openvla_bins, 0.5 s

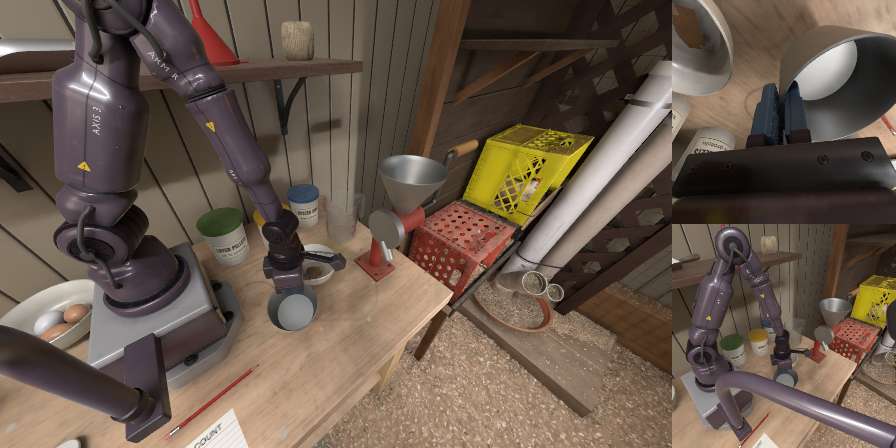R -96 139 503, -1 73 68, 13 67 -73, 7. Camera 537, 0 -77 -63

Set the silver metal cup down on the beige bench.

129 170 151 83 132 125 0
